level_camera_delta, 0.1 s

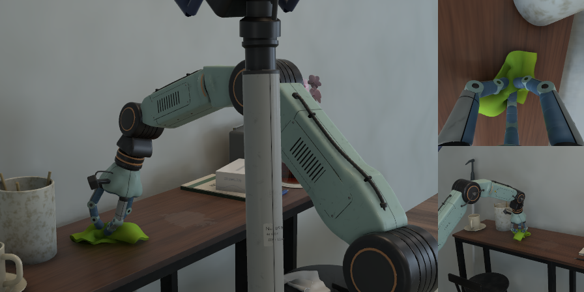R -248 511 1506, -34 94 4, -37 -17 91, 8, tips 0 -12 144, 10 6 144, -9 8 143. Camera 1539, 0 22 98, 100 1 0

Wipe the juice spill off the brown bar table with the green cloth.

R500496500500500500519t500489503i509505503m489504503
